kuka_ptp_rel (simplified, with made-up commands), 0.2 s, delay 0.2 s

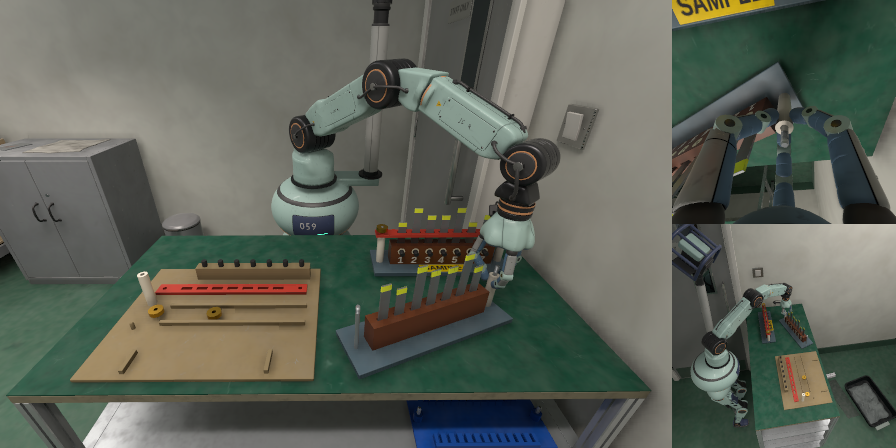R joints -38 54 56 -3 66 -12, 519 408 87, 0 -1 -100, 62 78 -1, 15, tips 0 -15 146, 14 8 146, -13 8 146. Torso joints 313. Base. Camera 1039 66 493, -88 1 -47, 1 100 0

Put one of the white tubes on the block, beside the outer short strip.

PTP_REL {A1 0.00, A2 0.05, A3 -0.07, A4 0.00, A5 0.03, A6 0.00}
GRIP(32.1)
SET_thumb({thumb_x 0.0, thumb_y -4.0, thumb_z 0.1})
SET_index({index_x 4.7, index_y 3.0, index_z 0.2})
SET_middle({middle_x -5.3, middle_y 3.1, middle_z 0.2})
